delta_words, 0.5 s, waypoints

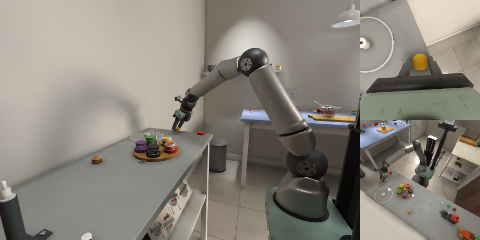R -21 257 999, -39 86 33, 64 0 77, 43. Base. Camera 288, 0 21 98, 100 1 0

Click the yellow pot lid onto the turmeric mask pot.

R left 28 up 54 near 177 ccw 9 close 10 B500500500
